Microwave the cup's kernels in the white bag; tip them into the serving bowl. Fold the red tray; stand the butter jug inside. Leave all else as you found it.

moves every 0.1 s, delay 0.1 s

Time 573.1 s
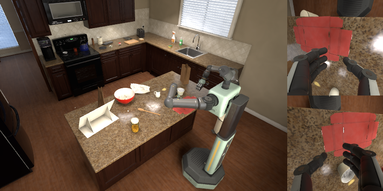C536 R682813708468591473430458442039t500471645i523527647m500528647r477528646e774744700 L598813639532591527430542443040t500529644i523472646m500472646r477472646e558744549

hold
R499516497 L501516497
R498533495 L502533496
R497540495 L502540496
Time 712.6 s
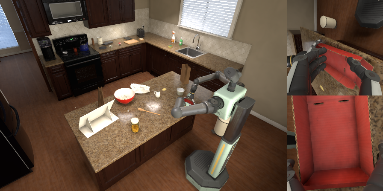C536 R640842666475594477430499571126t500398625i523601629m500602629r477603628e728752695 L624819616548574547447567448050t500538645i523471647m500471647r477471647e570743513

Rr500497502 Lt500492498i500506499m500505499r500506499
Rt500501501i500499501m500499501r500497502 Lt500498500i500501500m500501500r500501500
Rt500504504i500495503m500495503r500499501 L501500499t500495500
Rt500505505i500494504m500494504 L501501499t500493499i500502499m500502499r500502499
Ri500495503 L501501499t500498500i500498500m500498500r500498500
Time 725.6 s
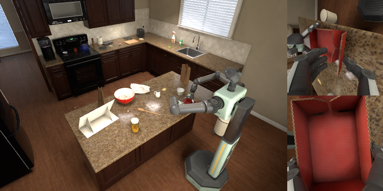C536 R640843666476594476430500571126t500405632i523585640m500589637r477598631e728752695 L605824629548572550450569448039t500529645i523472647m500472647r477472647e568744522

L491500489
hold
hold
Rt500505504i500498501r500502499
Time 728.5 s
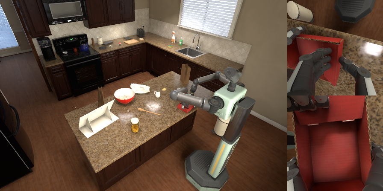C536 R640843666476594475430501571126t500406632i523585640m500589637r477601630e727753695 L623834639519596520433527431019t500518645i523482647m500482647r477483647e573735568

Lm500501499
Lm500501500
Li500502500
L500502498499500501500i500503500
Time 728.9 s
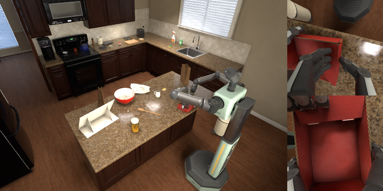C536 R640843666476594476430501571126t500406632i523585640m500589637r477601630e728753695 L623834639518596519433527431018t500518645i523482647m500483646r477483647e573735568

L501505497498500502500
L501506497497500502500
L501507497497500502500
L501507497497500503500
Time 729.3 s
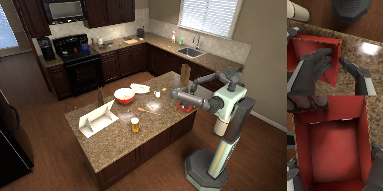C536 R640843666476594476430501571126t500406632i523585640m500589637r477601630e728753695 L623835638516597517433524430018t500518645i523484647m500483647r477483647e574735570

L501507497497500503500
L502507498497500503500
L502508498i500501500
L501508497497500503500
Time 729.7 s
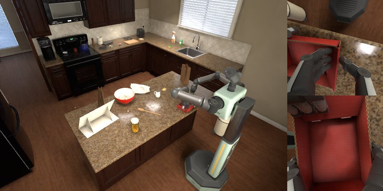C536 R640843666476594476430501571126t500406632i523585640m500589637r477601630e727753695 L624837638513598514432519429018t500518645i523484647m500483647r477483647e576735574

L500507498496500503500
L500507499496500504500m500501500
L500507499496500504500
L499507498495500504500
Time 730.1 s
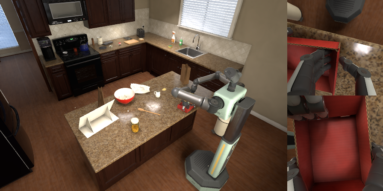C536 R640843666476594476430501571126t500406632i523585640m500589637r477601630e727753695 L625840638509599509431513428018t500518645i523483647m500483647r477483647e579736579

L499508498495500504500i500502499
L499509498496500504500e510500515
L498509498496500504500
L498508498496500504500
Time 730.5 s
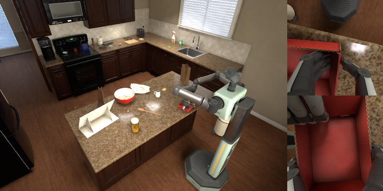C536 R640843666476594476430501571126t500406632i523585640m500589637r477601630e727753695 L625842638503600504431505428019t500519645i523482647m500482647r477482647e583735585

L498507497m500503500r500502500
Li500503500m500503500
Lm500503499
Lt500498500i500504500
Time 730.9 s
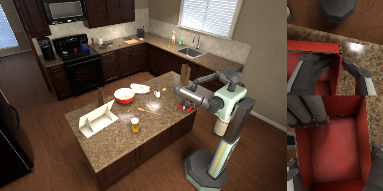C536 R640843666476594476430501571126t500406632i523585640m500589637r477601630e727753695 L625844638500600501431501428019t500519645i523482646m500482647r477482647e585736589

Lt500495499i500504499m500505499r500503499
Lt500485494i500508497m500509497r500508497
L497504496t500476488i500513495m500514495r500514495
L496504495t500473486i500515494m500516494r500516494
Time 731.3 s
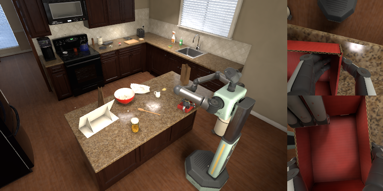C536 R640843666476594476430501571126t500406632i523585640m500589637r477601630e727753695 L625844638500600501431501428016t500517645i523483646m500484647r477484646e585736589

L497503496i500515494m500516494
L498502497t500479489i500515494r500514494
Lt500481490m500515494r500514494
Lt500482491
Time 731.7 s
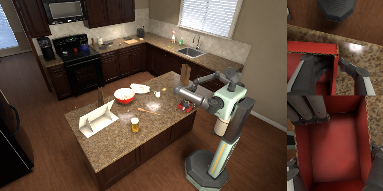C536 R640843666476594476430501571126t500406632i523585640m500589637r477601630e728753695 L624845637500600501431500428007t500511642i523486646m500486646r477486646e584736588

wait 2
R501496499t500504503i500499500r500498501
R501491500t500501500i500499500m500499500r500499500
R501483500t500498498i500501499m500501499r500501499
R502474500t500496497i500503498m500503498
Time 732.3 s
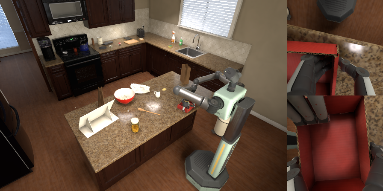C536 R641841666476594476430501572126t500408634i523584640m500588637r477599631e728752695 L624845637500600500431500428007t500511642i523486646m500486646r477486646e584736588

R507464505t500493494i500511493m500510495r500503498
R512461511t500492493i500517490m500511494e515478504
R509473508t500493494i500515491m500510494
R504491502
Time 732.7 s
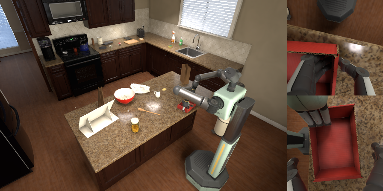C536 R644827669475594476430500572126t500402629i523594634m500597632r477601629e734745697 L624845637500600500431500428007t500511642i523486646m500486646r477486646e584736588

hold
hold
hold
Lt500483492i500515494m500515494r500514494
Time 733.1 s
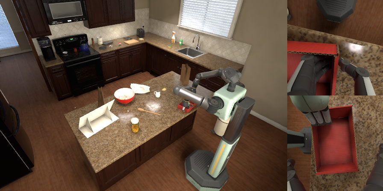C536 R644825670475594476430500572126t500398625i523603629m500602629r477602629e735744697 L624845637500600500431500428007t500511642i523486646m500486646r477486646e584736588

R499500499
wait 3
Rt500506505i500496503m500496503r500496503
Rt500531522i500478516m500476517r500479515
Rt500565530i500442527m500442527r500443527
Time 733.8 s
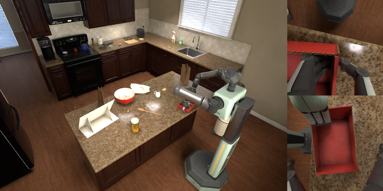C536 R644825670475594476430500572126t500399626i523602629m500602629r477601629e734744697 L624845637500600500431500428007t500511642i523487646m500487646r477487646e584736588

Rt500594521i500424524m500425523r500425524
Rt500610494i500432512m500434511r500432512
Rt500589479i500458502m500459502r500458502
Rt500556477
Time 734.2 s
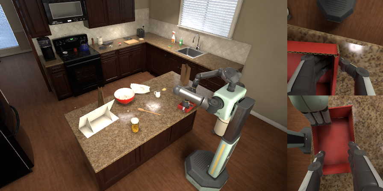C536 R644825670475594476430500572035t500480656i523533658m500533657r477533657e734744697 L624845637500600500431500428007t500511642i523487646m500487646r477487646e584736588

Rt500520489i500493499m500494499r500492498
Rt500508494i500489492m500474489r500486491
Rt500494499i500492475m500477474r500492475
Rt500486500i500496459m500480458r500497460
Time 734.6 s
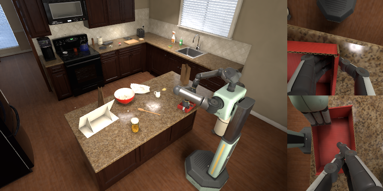C536 R644825670475594476430500572000t500519644i523513656m500529658r477512655e734744697 L624845637500600500431500428007t500511642i523487646m500487646r477487646e584736588

Rt500483500i500507461m500487456r500508462 Lt500484493r500514494
Rt500484502i500509480m500482464r500509481
Rt500492499m500497485r500506495
Rt500495500i500504497m500502496r500504497
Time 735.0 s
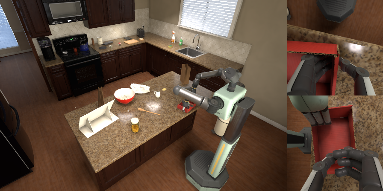C536 R644825670475594476430500572000t500504645i523507611m500511613r477507611e734744697 L624845637500600500431500428007t500511642i523487646m500487646r477487646e584736588

Rt500499498m500501498
R497499497501494504500t500498501
R492498496503483510500t500498501
R489498495504476513500
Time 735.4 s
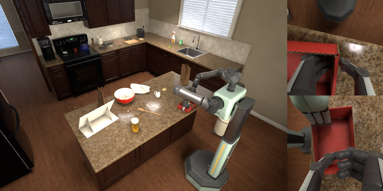C536 R644825669474593476428498569000t500501643i523511609m500512609r477511608e735744697 L624845637500600500431500428007t500511642i523487646m500487646r477487646e584736588

R488498495504473514500t500499501
R487497495504473515500t500500501m500499499e501501500
R487497495504474516500e502500501
R487497494504474516500
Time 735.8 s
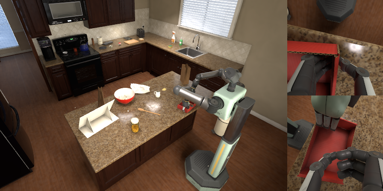C536 R638824668466589470410477536000t500499644i523511608m500512609r477511608e736745697 L624845637500600500431500428007t500511642i523487646m500487646r477487646e584736588

R488498495504473515500
R487497495504473515500
R487498495504473515500
R487498495504473515500
